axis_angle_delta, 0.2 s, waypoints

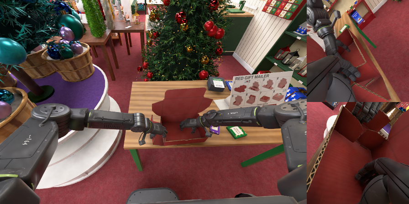R 465 -235 14, 0 1 -100, 37 93 1, 52, tips 12 5 104, 18 69 105, 4 70 105, -11 73 102, -23 74 92. L 408 -43 69, 6 1 -100, -13 99 0, 55, tips 12 -4 104, 17 -71 105, 4 -72 106, -10 -72 102, -23 -73 92. Base. Head -3 49. Camera 127 -2 689, 66 -3 -75, -5 -100 0

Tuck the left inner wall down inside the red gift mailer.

right position: -0.2 -0.1 -1.1; rotation: 0.85 -0.15 0.51 0.4; gripper: 5.1; thumb: 0.1 0.2 0.0; index: 0.0 0.1 0.1; middle: 0.0 0.1 0.0; ring: 0.0 0.0 0.0; little: 0.0 -0.1 0.0
left position: 0.4 -1.5 1.0; rotation: -0.72 0.69 0.09 0.2; gripper: 3.2; thumb: 0.1 -2.0 -0.1; index: 0.0 0.9 0.0; middle: 0.0 0.5 -0.1; ring: 0.0 0.6 0.0; little: 0.0 0.5 0.0
base: 0.0 0.0 0.0
